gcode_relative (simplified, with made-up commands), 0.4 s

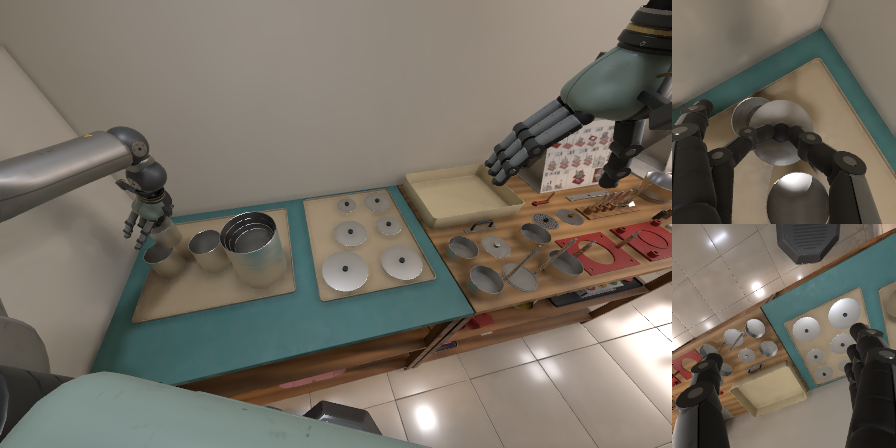R 472 -237 548, 0 0 -100, 0 100 0, 126, tips 0 -75 145, 23 74 147, 0 74 147, -23 74 147. L 530 654 208, 9 49 -87, 98 -20 -2, 12, tips 0 13 144, 23 -78 145, 0 -17 146, -23 -89 140. Base. Camera 134 17 752, 66 12 -74, 18 -98 0

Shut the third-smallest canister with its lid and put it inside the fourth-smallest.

T1 G91 G1 X-0.5 Y0.0 Z0.2
T2 G91 G1 X-37.1 Y17.8 Z-4.9 A0.0 B0.0 C0.0 S0.0
